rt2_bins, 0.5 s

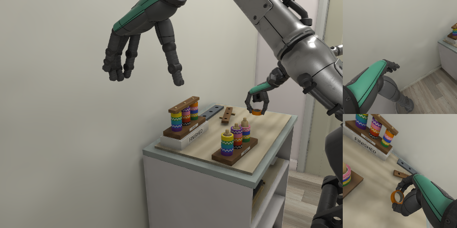R 442 -319 99, 1 -1 -100, 100 -9 1, 34, tips 15 18 124, 24 66 125, 6 68 125, -10 40 61, -21 39 55. L 406 436 422, 0 0 -100, -100 0 0, 96, tips 15 12 123, 21 -106 124, 4 -106 125, -13 -107 122, -28 -104 102. Base. Camera 105 811 532, 53 -77 -36, -83 -55 -5

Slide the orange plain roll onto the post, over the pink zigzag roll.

0 125 214 166 129 128 133 204 128 128 128 128 128 128 128 128 128 128 128 126 127 128 126 128 128 128 128 128 128 0 128 128 128 128 128 128 128 128 128 128 128 128 128 128 128 128 128 128
